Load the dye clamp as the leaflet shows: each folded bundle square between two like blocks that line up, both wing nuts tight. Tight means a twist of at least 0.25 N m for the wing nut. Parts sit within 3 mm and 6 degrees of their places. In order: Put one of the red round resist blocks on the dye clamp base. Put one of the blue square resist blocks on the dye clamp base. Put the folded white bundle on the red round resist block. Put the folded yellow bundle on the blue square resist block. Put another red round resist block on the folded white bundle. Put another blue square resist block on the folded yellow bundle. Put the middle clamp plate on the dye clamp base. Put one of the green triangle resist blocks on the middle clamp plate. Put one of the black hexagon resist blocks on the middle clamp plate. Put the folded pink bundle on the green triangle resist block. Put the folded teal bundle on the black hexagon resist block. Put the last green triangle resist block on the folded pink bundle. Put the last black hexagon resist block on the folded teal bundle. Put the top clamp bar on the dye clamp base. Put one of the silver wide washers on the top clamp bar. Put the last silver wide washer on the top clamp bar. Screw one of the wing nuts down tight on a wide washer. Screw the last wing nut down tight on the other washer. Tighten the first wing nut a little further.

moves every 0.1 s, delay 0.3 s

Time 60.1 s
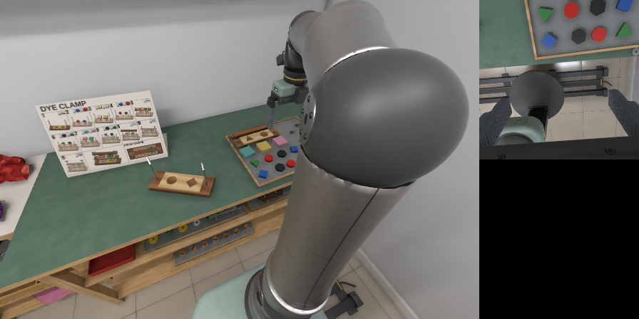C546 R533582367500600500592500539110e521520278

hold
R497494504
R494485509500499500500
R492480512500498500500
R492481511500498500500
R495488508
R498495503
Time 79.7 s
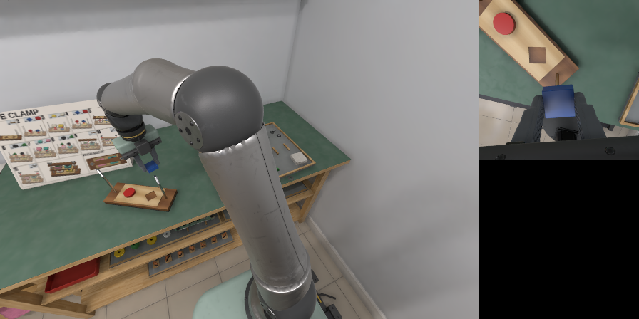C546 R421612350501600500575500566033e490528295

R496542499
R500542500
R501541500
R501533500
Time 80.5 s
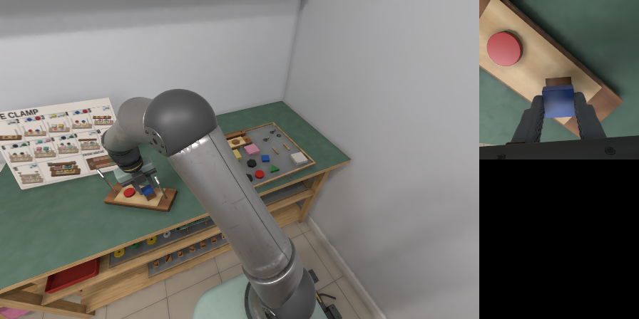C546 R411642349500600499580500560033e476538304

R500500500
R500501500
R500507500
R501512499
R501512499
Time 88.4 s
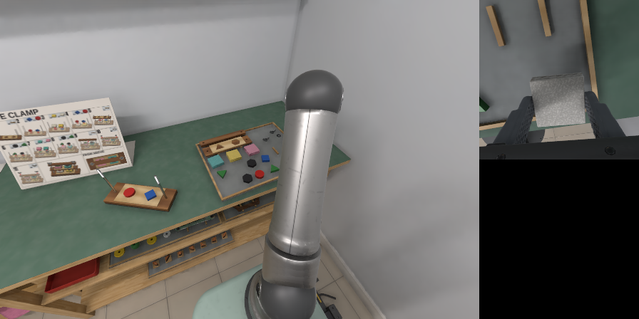C546 R566638399500600500595500532057e530541326

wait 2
R489498497500497500500
R476495493500495500500
R463492490500494500500
R455490488500492500500
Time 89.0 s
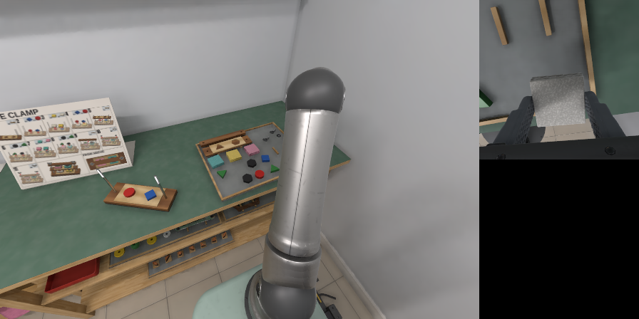C546 R566636399500600500595500532057e530540325

R450489486499491500500
R450489485499491500500
R450490486500491501500
R450489486500491501500
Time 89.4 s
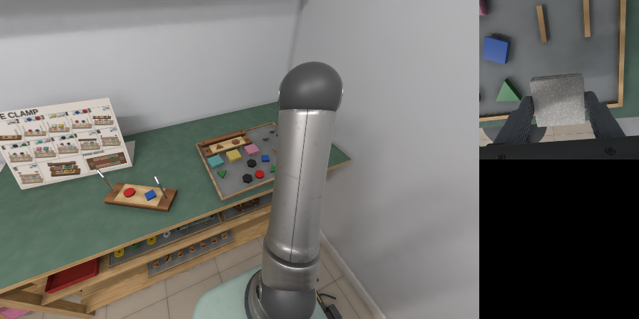C546 R550633395500600501591499541057e524534318

R449489486499491500500
R449489485499491500500
R449489486500491500500
R450489486500491500500
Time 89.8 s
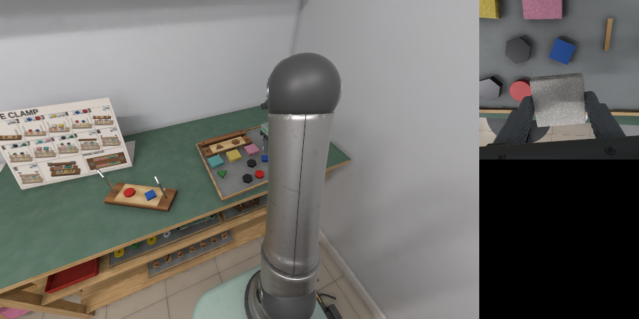C546 R528628389500600500585500553057e517529309

R449490486500491500500
R450490486500491501500
R450489486500491501500
R449489486500491500500
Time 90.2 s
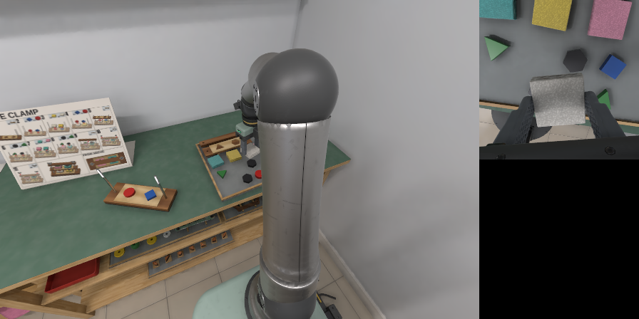C546 R505623383501600500576500565057e512526301

R449489486500491500500
R450489486499491500500
R450489486499491501500
R449490486500491501500
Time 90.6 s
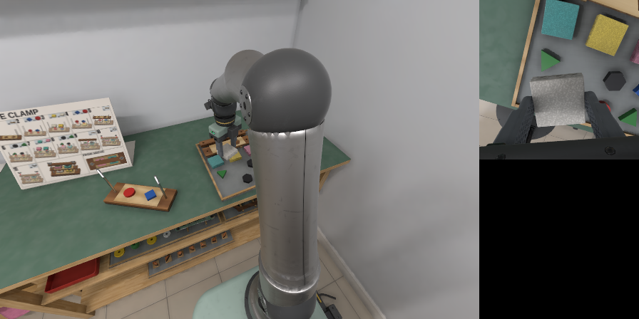C546 R482619376500600500566499575057e508525297

R449491486500491500500
R449492486500491500500
R449493486500491500500
R449494486500491500500
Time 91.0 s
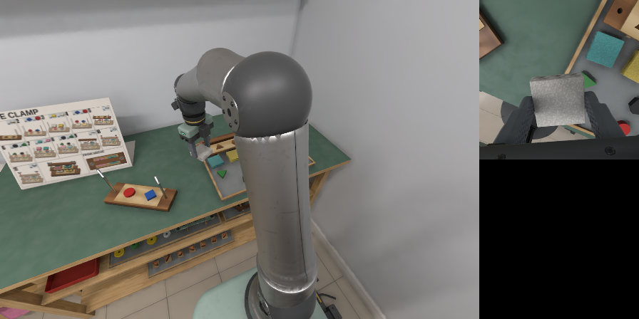C546 R459614370500600500555500583057e503525297

R449496486500491501500
R449497486500491501500
R448498485500490500500
R448500486500490500500
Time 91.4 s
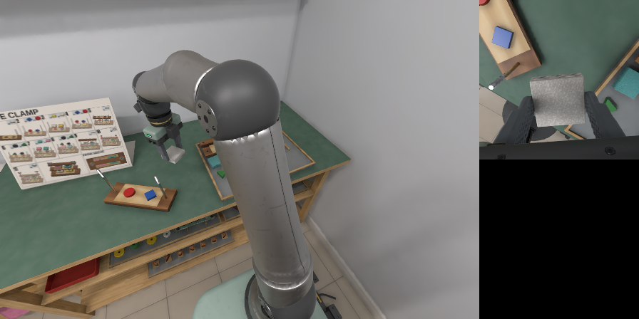C546 R436611364501600500543500590057e495528299

R449500485500491501500e469517505
R450502486500491501500
R454511487500492500500
R462523490500493500500
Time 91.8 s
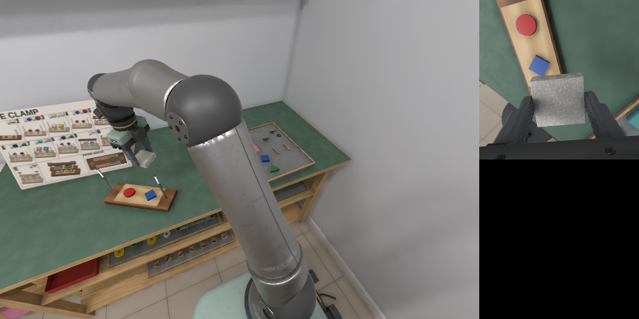C546 R413610358500600500529500596057e483534303

R476534493
R489540497501498501500
R497543499
R500542500
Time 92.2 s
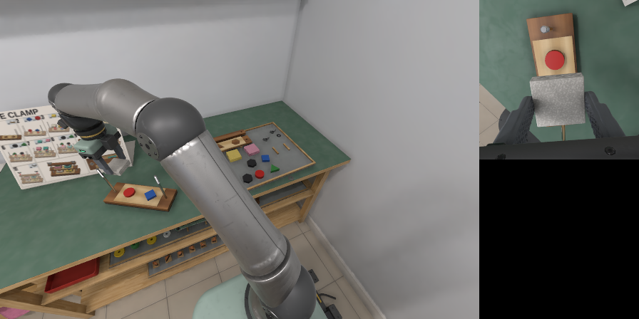C546 R393615352501600499517500599057e469544306

R500533500
R500523500
R500512500
hold
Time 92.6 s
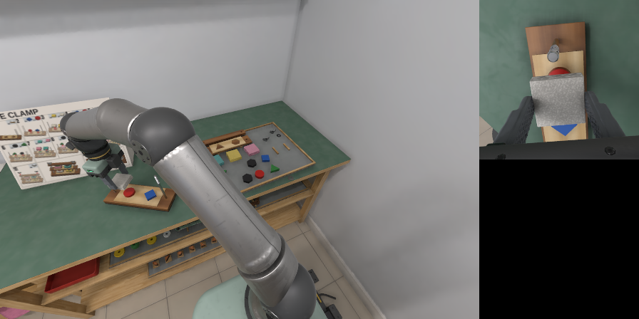C546 R390633351500600500515500599057e465548308

hold
R501506500
R501513501500501500500
R501514501
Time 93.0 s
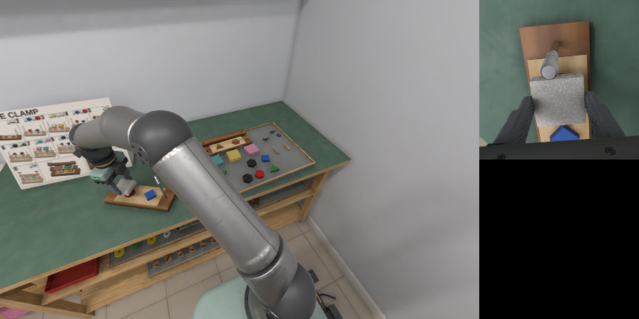C546 R390640351500600500515500599057e464550309

R501511500
hold
R500501500
hold
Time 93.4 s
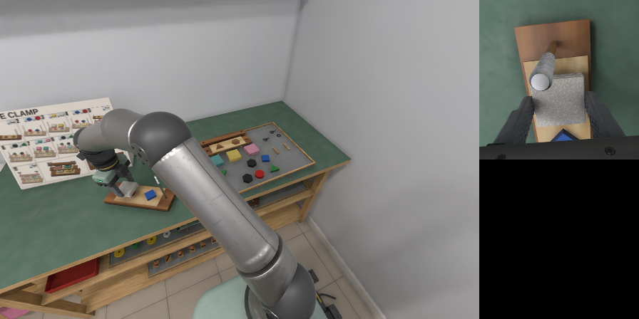C546 R390644352500600500516500599057e463551310

hold
R500500500500500500514
R500500500500500500513
hold
hold
